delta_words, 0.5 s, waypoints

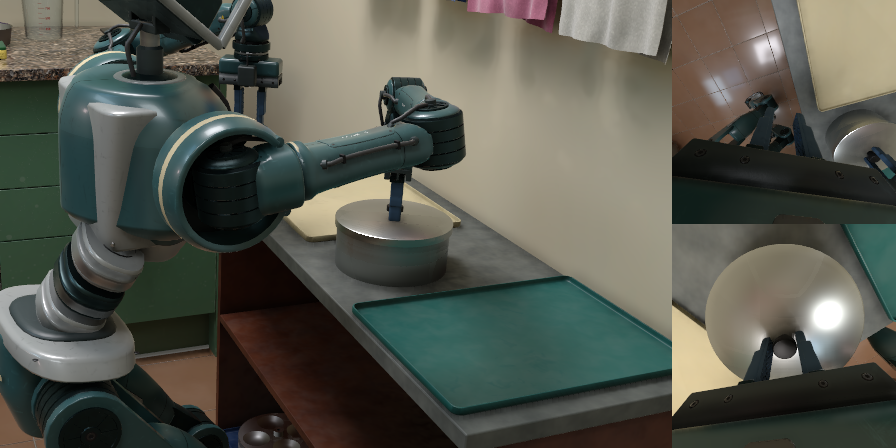R 140 576 1642, 0 100 0, -10 0 -100, 32. L -135 470 1796, 1 100 0, 99 -1 -12, 27. Base. Camera 1441, 2 35 94, 100 -6 0

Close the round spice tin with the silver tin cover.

R up 3 near 1 tipaway 0 open 12 L left 1 down 1 near 1 tipaway 0 B500500500
